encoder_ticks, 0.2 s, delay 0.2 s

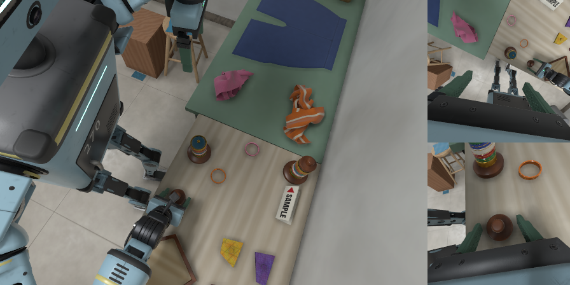R joints 73 59 -100 128 -129 33 -1, 310 -121 825, 13 62 -78, 98 -22 -1, 75. L joints 127 36 -64 114 -58 115 -91, 330 156 1258, 0 0 -100, 0 -100 0, 110. Torso joints 475. Base. Camera 434 -230 1641, -4 39 -92, 98 18 4
2876,2721,914,3505,584,2423,2037,75,3488,2462,1317,3349,1392,3357,1014,110,475,0,0,2048

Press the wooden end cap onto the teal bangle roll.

2865,2717,913,3493,576,2415,2035,75,3488,2462,1317,3349,1392,3357,1014,110,475,0,0,2048
